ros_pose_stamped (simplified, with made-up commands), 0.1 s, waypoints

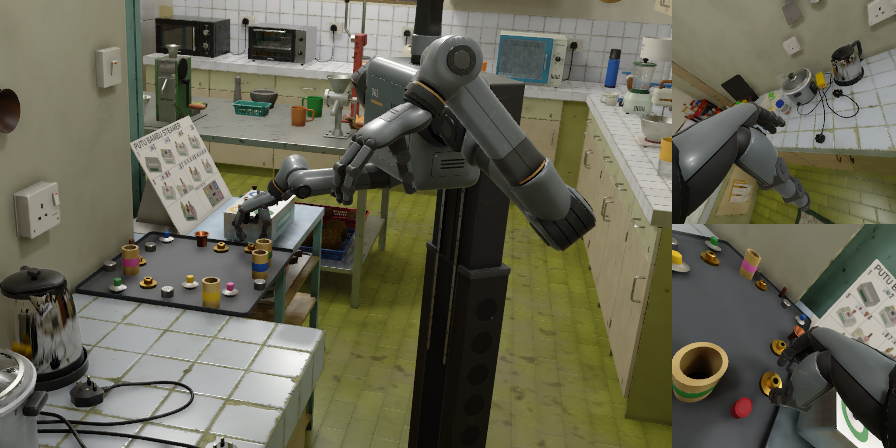R 301 -425 49, 3 -2 -100, 87 -49 4, 35, tips 17 21 124, 26 72 125, 6 72 124, -13 40 66. L 381 472 458, 0 0 -100, -100 0 0, 96, tips 17 13 122, 29 -106 123, 6 -107 125, -18 -107 121. Base. Camera 879 1476 791, -38 -87 -33, -92 38 5
right_pose: {position: {x: 0.3006, y: -0.4245, z: 0.0487}, orientation: {x: 0.864, y: 0.503, z: 0.010, w: 0.018}}
right_gripper: {position: 0.0347}
right_thumb: {thumb_x: 0.0168, thumb_y: 0.0210, thumb_z: 0.1237}
right_index: {index_x: 0.0258, index_y: 0.0720, index_z: 0.1249}
right_middle: {middle_x: 0.0056, middle_y: 0.0722, middle_z: 0.1244}
right_ring: {ring_x: -0.0131, ring_y: 0.0401, ring_z: 0.0663}
left_pose: {position: {x: 0.3809, y: 0.4717, z: 0.4575}, orientation: {x: 0.707, y: -0.707, z: 0.000, w: 0.000}}
left_gripper: {position: 0.0960}
left_thumb: {thumb_x: 0.0169, thumb_y: 0.0126, thumb_z: 0.1220}
left_index: {index_x: 0.0291, index_y: -0.1060, index_z: 0.1235}
left_middle: {middle_x: 0.0056, middle_y: -0.1069, middle_z: 0.1246}
left_ring: {ring_x: -0.0180, ring_y: -0.1070, ring_z: 0.1210}
base: {forward: 0.0000, left: 0.0000, turn_left: 0.000}

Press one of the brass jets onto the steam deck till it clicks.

right_pose: {position: {x: 0.3009, y: -0.4254, z: 0.0299}, orientation: {x: 0.864, y: 0.504, z: 0.010, w: 0.018}}
right_gripper: {position: 0.0352}
right_thumb: {thumb_x: 0.0167, thumb_y: 0.0207, thumb_z: 0.1237}
right_index: {index_x: 0.0259, index_y: 0.0723, index_z: 0.1247}
right_middle: {middle_x: 0.0056, middle_y: 0.0723, middle_z: 0.1244}
right_ring: {ring_x: -0.0132, ring_y: 0.0401, ring_z: 0.0664}
left_pose: {position: {x: 0.3817, y: 0.4711, z: 0.4575}, orientation: {x: 0.707, y: -0.707, z: 0.000, w: 0.000}}
